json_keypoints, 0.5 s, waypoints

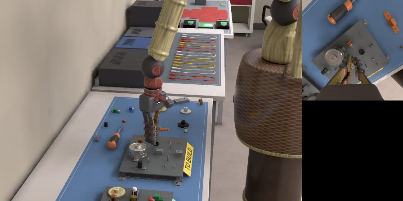R 443 340 76, 0 0 -100, -40 -91 0, 9. Base. Camera -23 1661 847, 31 -86 -41, -94 -34 0
{"arm": {"points": [442.9, 339.9, 196.0, 448.9, 353.0, 76.0, 437.4, 326.9, 76.0]}, "base": [0.0, 0.0, 0.000]}

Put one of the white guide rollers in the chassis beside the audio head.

{"arm": {"points": [443.0, 340.8, 193.6, 447.1, 349.9, 73.6, 438.8, 331.2, 73.6]}, "base": [-0.1, 0.1, 0.000]}
